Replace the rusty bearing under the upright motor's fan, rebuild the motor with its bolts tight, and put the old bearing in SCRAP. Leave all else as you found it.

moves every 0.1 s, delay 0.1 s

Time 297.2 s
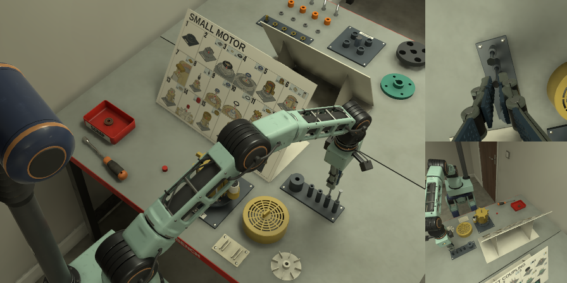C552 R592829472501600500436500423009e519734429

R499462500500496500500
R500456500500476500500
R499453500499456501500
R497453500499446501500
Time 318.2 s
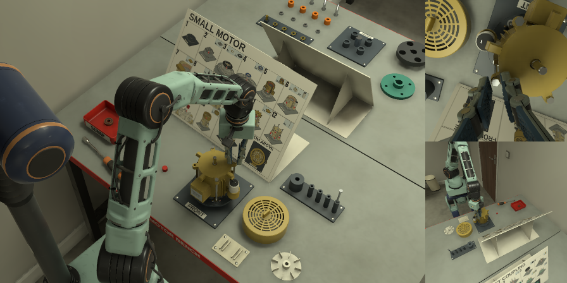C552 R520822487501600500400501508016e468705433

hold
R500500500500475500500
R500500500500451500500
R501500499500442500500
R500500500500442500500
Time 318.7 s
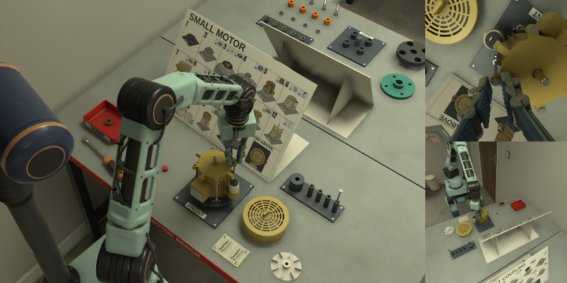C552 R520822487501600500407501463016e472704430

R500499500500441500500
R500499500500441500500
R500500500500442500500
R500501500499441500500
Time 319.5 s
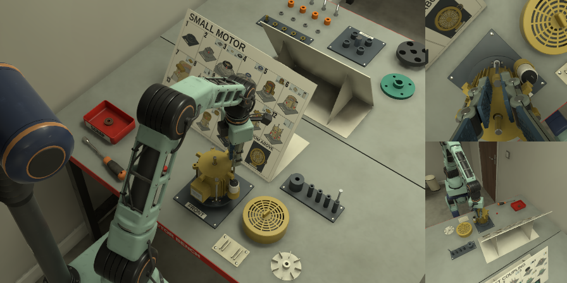C552 R520822487500600500543500410016e481703425

R500500500500442500500
R500500500500441500500
R500500500500441500500
R500500500500442500500
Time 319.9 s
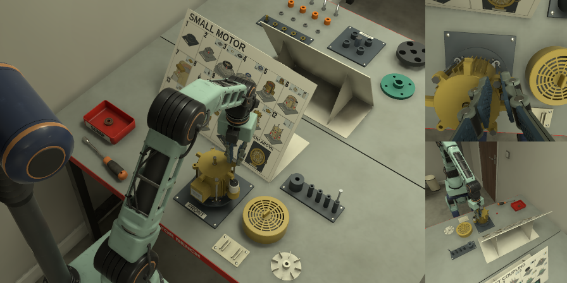C552 R521822487500600500597500475016e486703422

R500500499500441500500
R500500500500442500500
R500500500500442500500
R500500500500442500500
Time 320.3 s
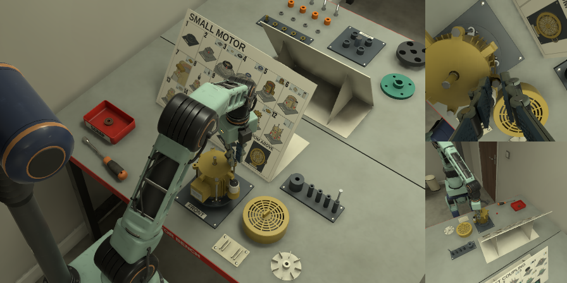C552 R521822487500600500575500566016e492704418

R500500500500441500500
R500500500499441500500e517506491
R500500500500442500500
R500500500500446500484
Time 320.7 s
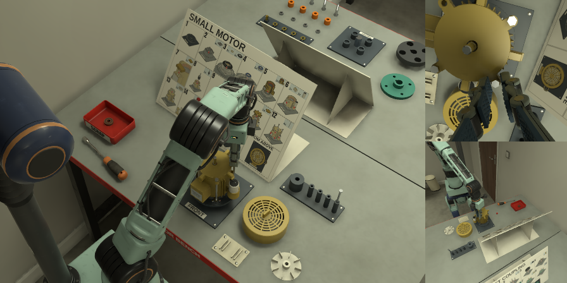C552 R520822487500600499508501600016e497705415

R500500500500467500500
R500500500500487500500
R500500501
hold
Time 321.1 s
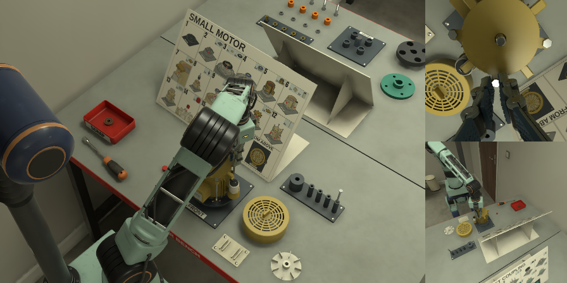C552 R521822486500600500457500590009e501707413

hold
hold
hold
R500500501500524500500
R500500501500549500500
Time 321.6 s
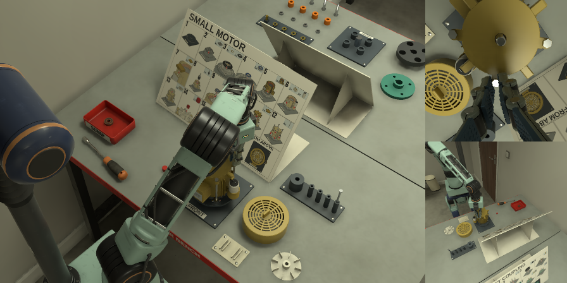C552 R521822486500600500457500590009e501707413

R500500501500558500500
R500500501500559500500
R500500501500559500500
R500500501500559500500
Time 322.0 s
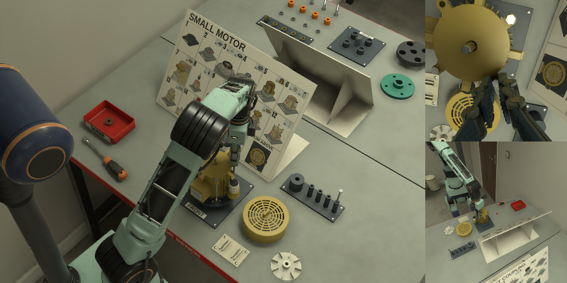C552 R521822486499600500533501594009e496705416

R500500501500559499500
R500500501500558499500
R500500501500559500500
R500500502500558500500
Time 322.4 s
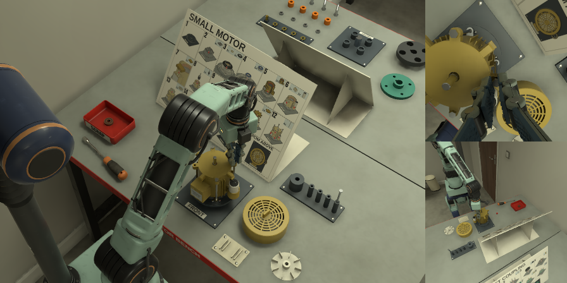C552 R520822486500600499597501525009e489703420

R500500502500558499500
R500500502500559499500
R500500501501559499500
R500500501501559500500
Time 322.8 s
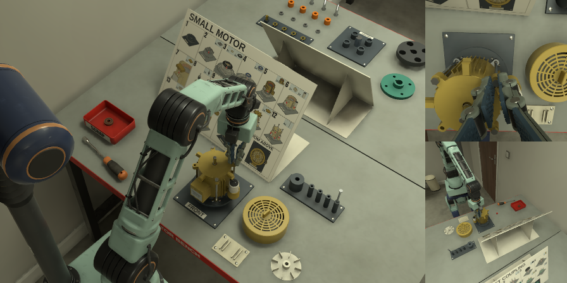C552 R520822486500600499581500442009e483703423

R500500501501559500500
R501500501500557500500
R501500501500558500500
R501500501500558499500
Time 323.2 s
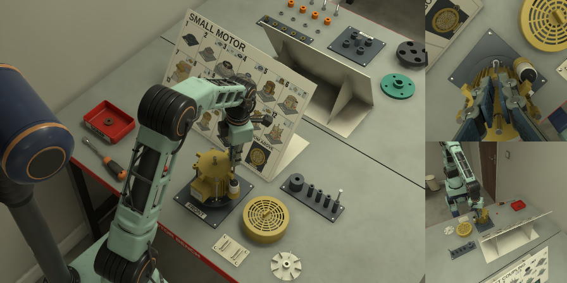C552 R520822487500600500519500402009e480703425

R501500501500558499500
R501500501500558499500
R501500501500558499500
R500500501500558499500
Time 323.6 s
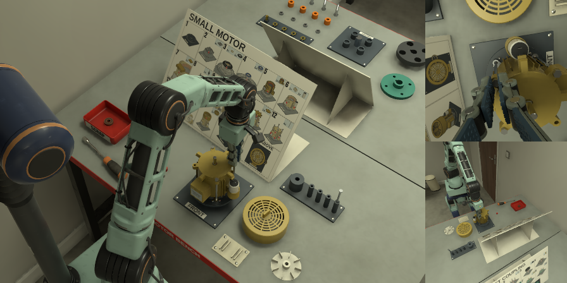C552 R520822487500600500436500423009e475703428

R500500501500559499500
R500500501500554499510
R500500501500534500507
R500500499500513500500
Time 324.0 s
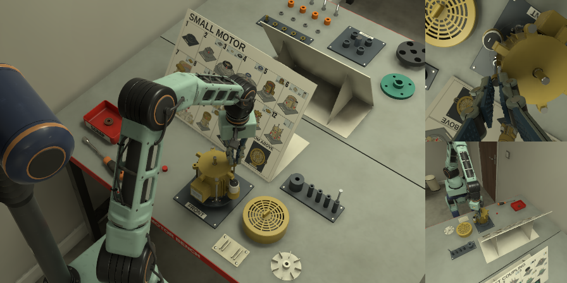C552 R520822487501600500400501496012e470705432

hold
hold
hold
hold
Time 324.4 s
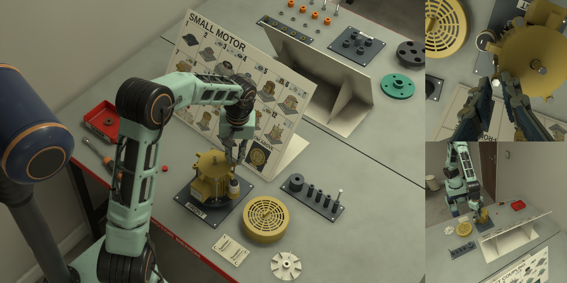C552 R520822487501600500400501507016e469705432

R500500500500476500500
R500500500500451500500
R501500500500443500500
R500500500500442500500
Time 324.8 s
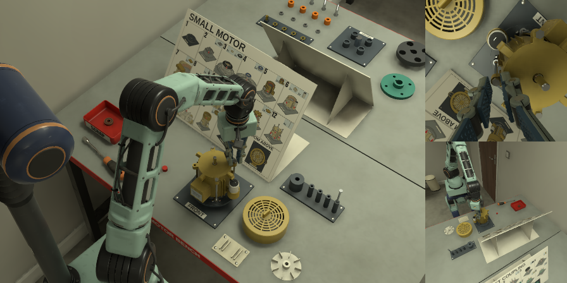C552 R520822487501600500407501463016e471704431

R500500500500441500500
R500500500500440500500
R500500500500441500500
R500500500500441500500
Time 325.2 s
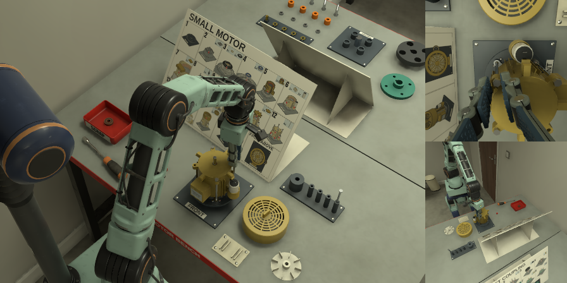C552 R520822487501600500469500405016e476703427

R500500500500442501500
R500500500499441501500
R500500500500443500500
R500500500500443500500
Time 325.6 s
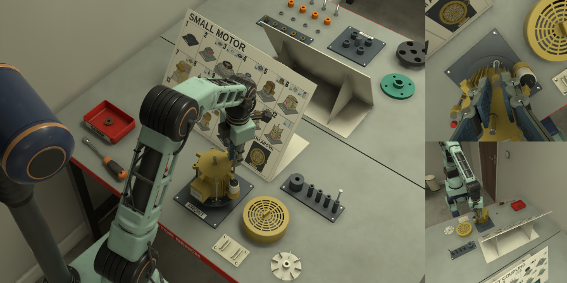C552 R520822487500600500554500416016e481703424

R500500500500443500500
R500501500500442500500
R500501500500442500500
R500500500500442500500
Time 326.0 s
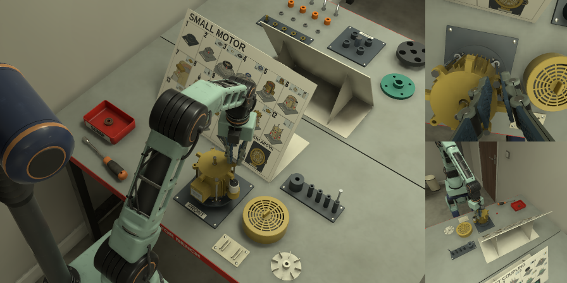C552 R520823487500600500599500486016e486703421

R500500500500442500500
R500500500500443500500
R500500500500442500500
R500500500500442500500
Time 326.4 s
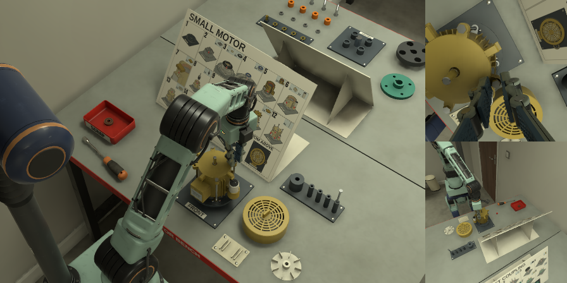C552 R520823487500600500574500567016e491704418

R500500500500442500500
R500500500499441500500
R500500500500442500500
R500500500500446500484
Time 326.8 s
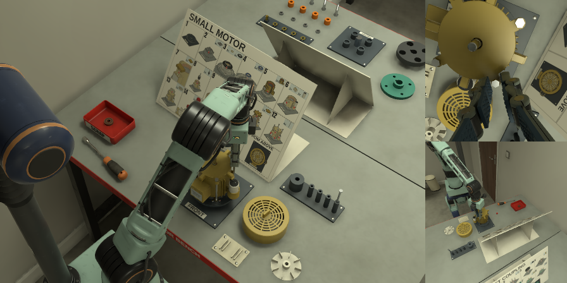C552 R520822487500600499496501600016e497705415

R500500499500467500500
R500500500500488500500
hold
hold
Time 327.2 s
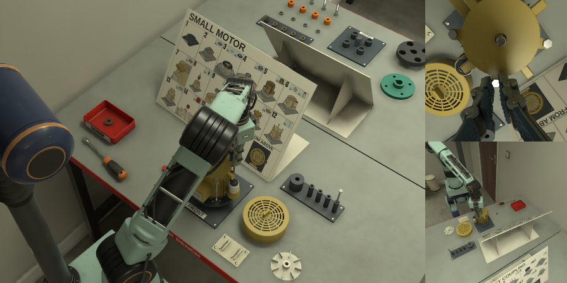C552 R521823486500600500456500590010e501707413

hold
hold
hold
R500500501500524500500
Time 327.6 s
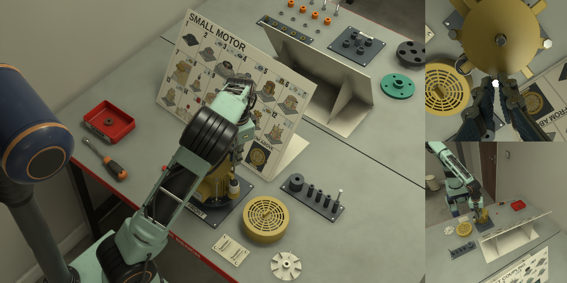C552 R521823486500600500457500590009e501707413

R500500501500549500500
R500500501500558500500
R499500501500557500500
R499500501500558500500
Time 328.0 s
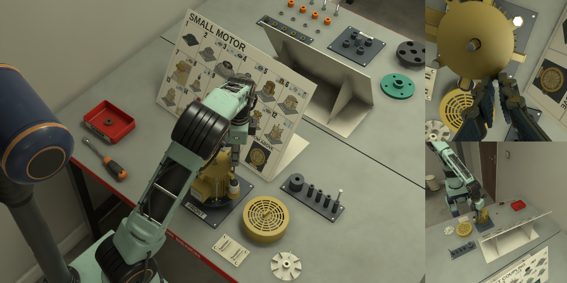C552 R521823486499600499522501598009e497705415

R499500501500559499500
R500500501500558499500
R500500501500558500500
R500500501501559500500
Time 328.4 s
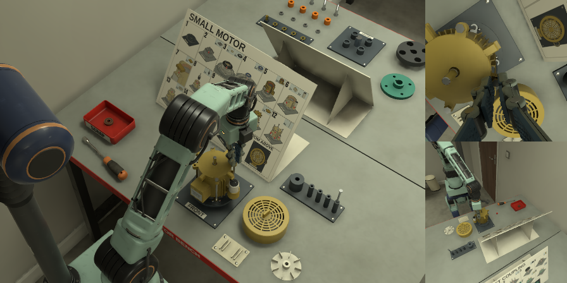C552 R521823486500600499589501546009e491704419

R500500502501557500500
R500500502500557500500
R500500502500558500500
R500500502500558499500
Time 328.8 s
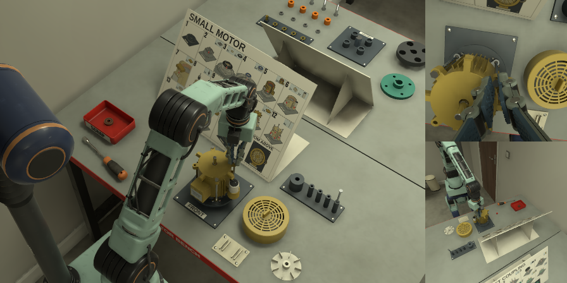C552 R520823486499600499592500462009e486703422

R500500502500557499500
R500500501501559499500
R501500501501558499500
R501500501500557500500
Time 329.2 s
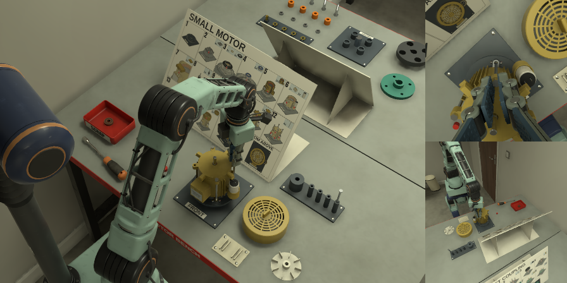C552 R520823487500600500520500402009e479703425

R501500501500557500500
R501500501500558499500
R501500501500557499500
R501500501500559499500
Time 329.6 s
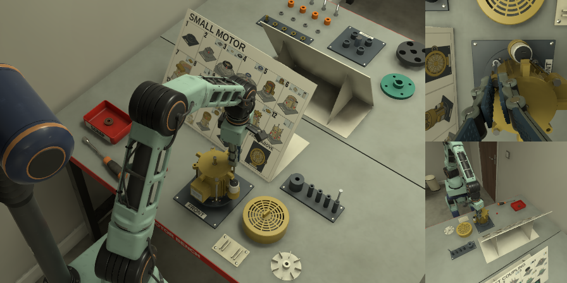C552 R520823487500600500448500414009e476703428

R501499501500555499500
R500499501500535500500
R500499501501512500500
hold
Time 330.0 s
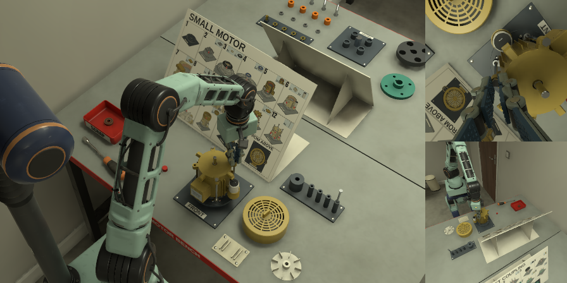C552 R520823487500600500408500461009e471704431

hold
R501499500500501500511
hold
hold
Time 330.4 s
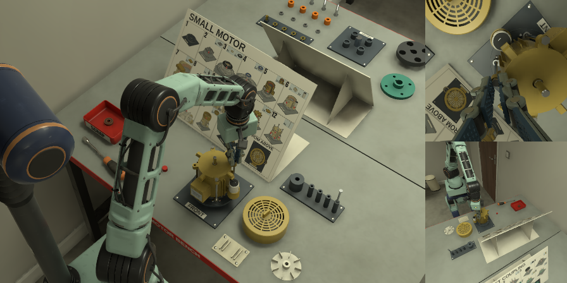C552 R521822487500600500408500461012e471704431

hold
R500500500
R499494500
R499487500
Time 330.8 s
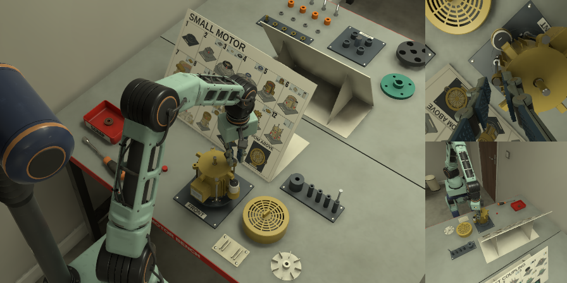C552 R521822487500600500408500462020e471704431

R500480500
R504477499500499500500
R523479494500495500500
R545483489500492500500
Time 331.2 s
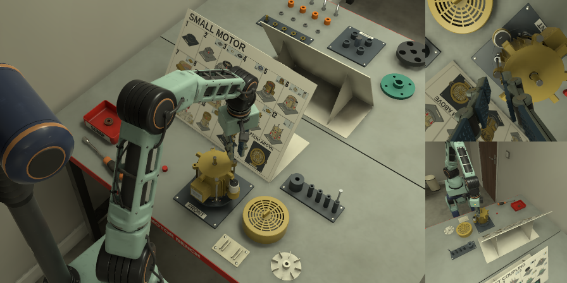C552 R522813487501600500408501460020e470702427

R559490485499491500500
R561496485500491500500
R562499485500492500500
R564500484500492500500
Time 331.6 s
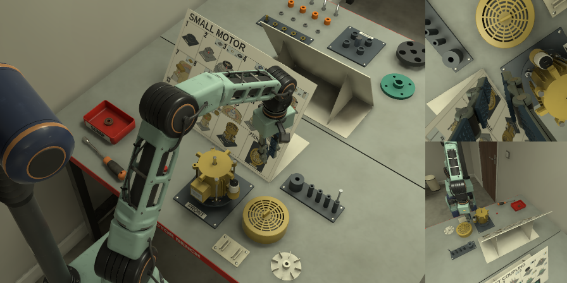C552 R547809480500600500414500448020e481705428

R564501484500491499500
R563501484500491499500
R563504484500491499500
R561511485500491499500
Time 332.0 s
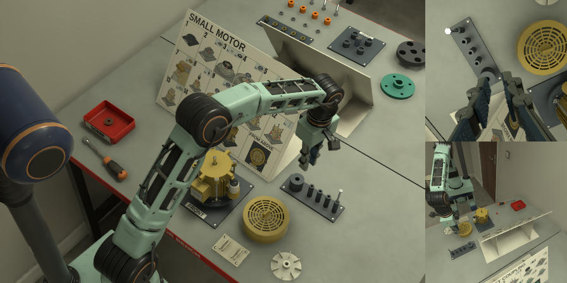C552 R577810473500600499423499436020e503719430

R556524487500490499500
R546535490501490499500
R529539493501491499500
R514535497501493499500
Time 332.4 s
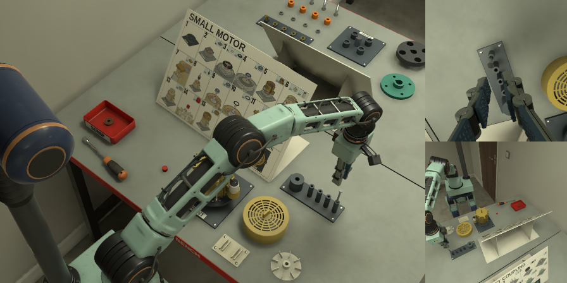C552 R597824467499600499433499426020e519736430

R503520500
R500507501500499499500
hold
R500500500
